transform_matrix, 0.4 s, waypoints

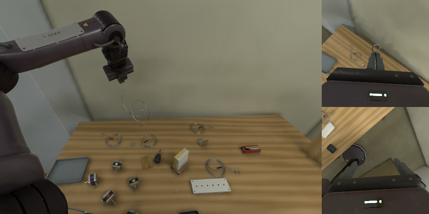R 343 -521 1259, 0 0 -100, 0 -100 0, 110. L 562 487 1175, 42 43 -80, 84 -51 17, 3. Base. Head 28 37. Camera 132 41 1461, 70 37 -61, 47 -88 0
right matrix: 1.000 -0.001 -0.002 0.343 -0.001 -1.000 0.001 -0.521 -0.002 -0.001 -1.000 1.259; gripper: 0.110
left matrix: 0.332 0.843 0.424 0.562 0.744 -0.510 0.432 0.487 0.580 0.172 -0.796 1.175; gripper: 0.003
base: 0.000 0.000 0.000
head: 0.489 0.647

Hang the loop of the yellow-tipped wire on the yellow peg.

right matrix: 1.000 -0.001 -0.001 0.342 -0.001 -1.000 0.001 -0.520 -0.001 -0.001 -1.000 1.260
left matrix: 0.332 0.843 0.424 0.561 0.744 -0.510 0.432 0.488 0.580 0.172 -0.796 1.175; gripper: 0.000
base: 0.002 -0.002 -0.006
